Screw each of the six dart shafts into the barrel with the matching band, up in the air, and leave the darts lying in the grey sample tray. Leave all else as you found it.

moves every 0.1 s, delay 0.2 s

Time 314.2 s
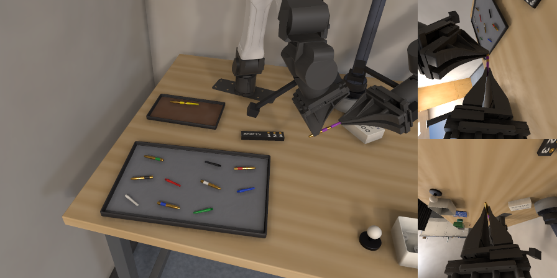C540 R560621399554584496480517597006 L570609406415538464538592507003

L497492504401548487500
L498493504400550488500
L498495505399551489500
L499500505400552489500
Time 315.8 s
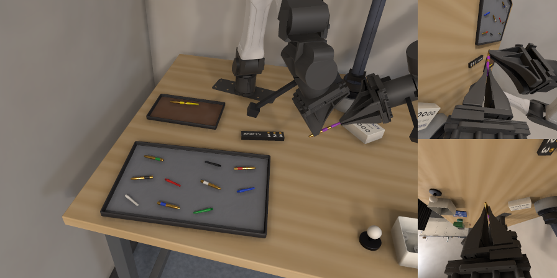C540 R560621399554584496480517597006 L571610407409540512460408504003

L500500501515494500513
L498496502539485503500
L497495503562476505500
L496492503578468507500
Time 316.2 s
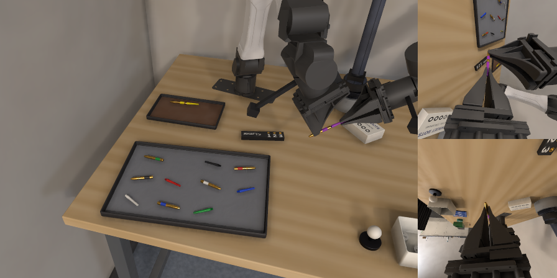C540 R560621399554584496480517597006 L571610407411544510460412526005

L495488504588463510500
L495487505593460511500
L495487504596457512500
L495486503598455513500
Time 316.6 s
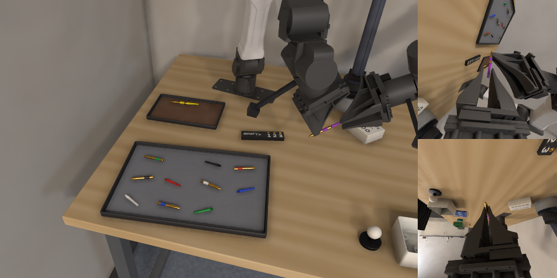C540 R560621399554584496480517597006 L571611407408537510461411475016

L495487501599453514500
L496487500600451515500
L497491498600449515500
L498496497600448515500
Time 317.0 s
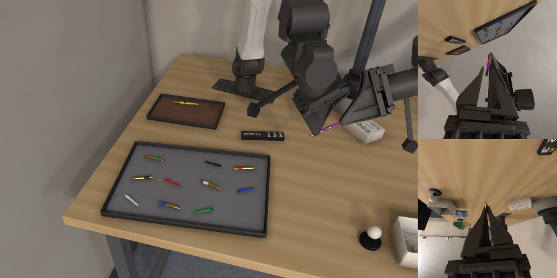C540 R560621399554584496480517597006 L571610407404526501487454412016

L498497495599447516500
L498497494599447518500
L499499493598448518500
L501501492598450519500
